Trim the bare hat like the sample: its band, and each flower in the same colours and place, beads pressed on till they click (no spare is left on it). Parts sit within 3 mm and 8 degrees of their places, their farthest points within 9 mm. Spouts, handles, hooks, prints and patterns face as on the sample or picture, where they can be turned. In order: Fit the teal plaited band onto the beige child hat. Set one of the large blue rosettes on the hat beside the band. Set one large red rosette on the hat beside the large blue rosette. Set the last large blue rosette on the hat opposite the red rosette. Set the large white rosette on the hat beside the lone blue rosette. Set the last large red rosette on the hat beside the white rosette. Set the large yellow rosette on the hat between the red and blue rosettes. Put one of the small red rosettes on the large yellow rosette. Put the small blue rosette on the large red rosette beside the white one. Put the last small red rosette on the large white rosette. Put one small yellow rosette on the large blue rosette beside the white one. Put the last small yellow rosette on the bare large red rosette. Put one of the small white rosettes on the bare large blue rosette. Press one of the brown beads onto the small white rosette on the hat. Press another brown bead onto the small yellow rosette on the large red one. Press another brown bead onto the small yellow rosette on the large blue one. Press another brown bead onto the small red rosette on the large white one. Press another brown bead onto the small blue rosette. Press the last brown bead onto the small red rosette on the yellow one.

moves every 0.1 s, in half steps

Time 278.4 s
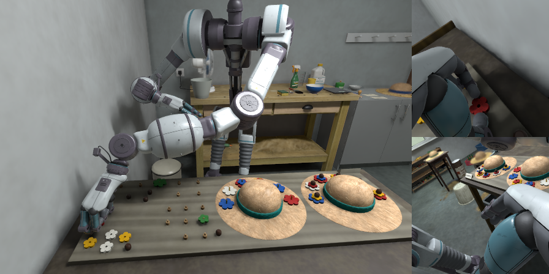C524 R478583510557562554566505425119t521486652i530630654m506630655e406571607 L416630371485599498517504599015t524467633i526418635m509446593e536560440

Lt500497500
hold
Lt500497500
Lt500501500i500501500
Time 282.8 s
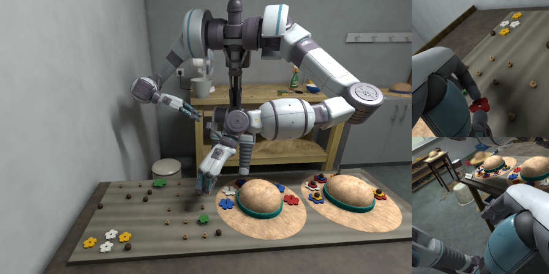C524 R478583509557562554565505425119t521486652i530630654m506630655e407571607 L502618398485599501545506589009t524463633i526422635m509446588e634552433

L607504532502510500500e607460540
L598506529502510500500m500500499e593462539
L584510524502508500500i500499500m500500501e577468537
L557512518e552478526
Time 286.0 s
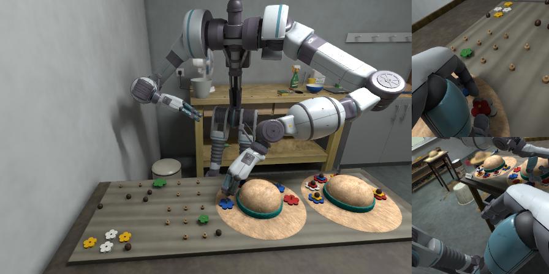C524 R478583509557562554566505425119t521486652i530630654m506630655e406571607 L521623408474595516552500585020t524470633i525414635m509446593e659544445

L475458484500494500500
L450470470498488498500e454512467
L424480453496484496500e425526455
L412492446496482494500
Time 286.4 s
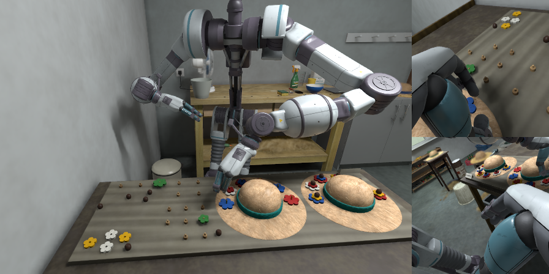C524 R478583509557562554566505425119t521486652i530630654m506630655e406571607 L510617401474596512545500589020t524470633i525414635m509446593e652545440

L406496443496482494500
L408500443496482494500
L408498443494482494500e391532462
L408498443494482494500e387524464
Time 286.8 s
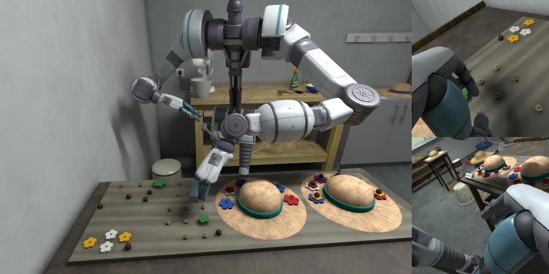C524 R478583509557562554566505425119t521486652i530630654m506630655e406571607 L491617389477597507533501594020t524470633i525414635m509446593e630553432

L406500443494482494500e386520470
L405500441494482494500e382518475
L405500441496480494500e380514479
L407500441496480494500e378510481
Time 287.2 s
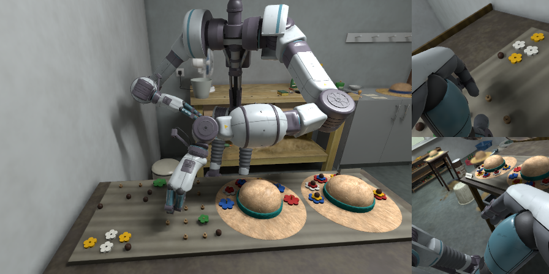C524 R478583509557562554566505425119t521486652i530630654m506630655e406571607 L473617377480598503521502598020t524470633i525414635m509446593e607556426

L405498441494482494500e377504485
L408506443494482494500e373500491
L408510443496482494500e372496499
L412516444496482494500e372494505
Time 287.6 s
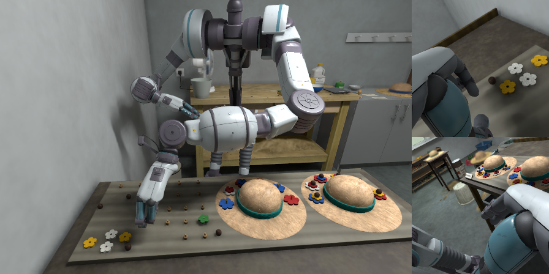C524 R478583509557562554566505425119t521486652i530630654m506630655e406571606 L457618367483599499510503599020t524470633i525414635m509446593e581556424

L429532455496484496500e389500512
L450542470496488496500e415504516
L475530482496492498500
hold
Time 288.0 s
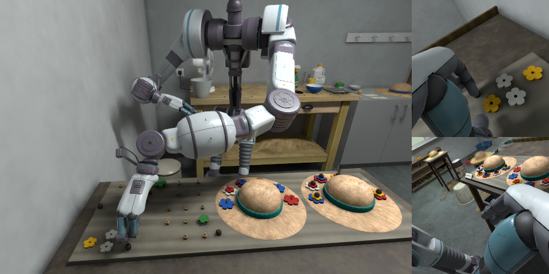C524 R478583509557562554566505425119t521486652i530630654m506630655e406571607 L445625359486599496501504600020t524470633i525414635m509446593e563556426

hold
L502502502
hold
hold
